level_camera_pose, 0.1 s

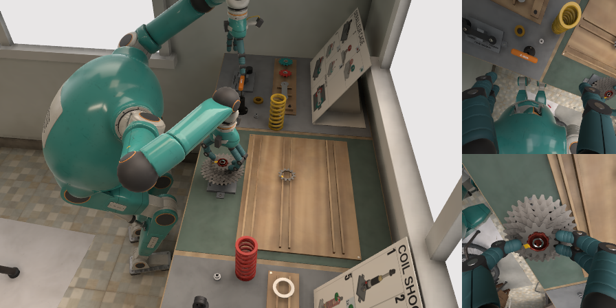R -26 874 860, -5 100 2, 89 5 -46, 49, tips 0 -35 133, 12 32 134, -12 32 134. L 19 708 1177, 0 100 0, 22 0 -98, 126, tips 0 75 145, 12 -74 147, -12 -74 147. Base. Camera 958, 0 70 72, 100 0 0
R494719465495600502589505454049t500500500i500500500m500500500 L505677544500600500522500402126t500500500i500500500m500500500 B500500500

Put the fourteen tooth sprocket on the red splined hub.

R494718465495600502589505454057t500498502i500506504m500504504
